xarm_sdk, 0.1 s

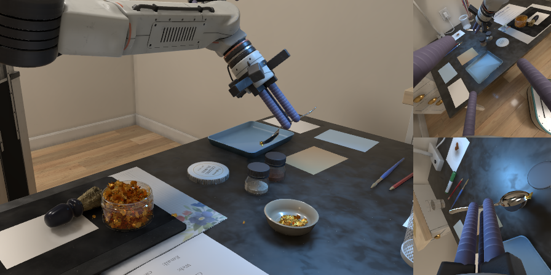R 701 -312 129, 61 -27 -74, -61 -76 -23, 12. L 567 79 308, 21 -87 -44, -97 -22 -3, 116. Camera 536 -1058 376, 0 93 -36, 100 1 2
right.set_servo_cartesian([700.9, -311.9, 129.1, -162.8, -39.3, -50.1])
right.set_gripper_position(89)
left.set_servo_cartesian([567.5, 78.8, 307.8, -176.2, -64.1, -80.5])
left.set_gripper_position(850)

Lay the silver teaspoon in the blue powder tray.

right.set_servo_cartesian([692.8, -269.1, 120.8, -170.5, -34.4, -40.5])
right.set_gripper_position(68)
left.set_servo_cartesian([567.7, 78.8, 307.7, -176.0, -64.2, -80.6])
